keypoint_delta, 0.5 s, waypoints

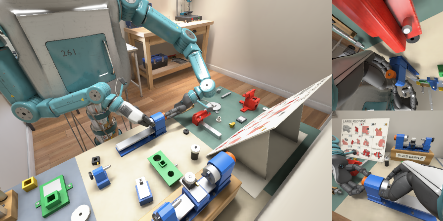R -79 423 484, 53 76 37, 58 0 -82, 19, tips 16 23 124, 16 69 125, 6 45 63. L -17 433 531, -81 0 -59, 37 -77 -51, 27, tips 15 -26 124, 23 -67 125, 6 -68 125. Base. Camera 503, -2 61 80, 100 3 0

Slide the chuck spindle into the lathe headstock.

R500503500507502488490502512t501530490i504470488m500500500 L500501500476508532521488470t499486497i499507498m500507498
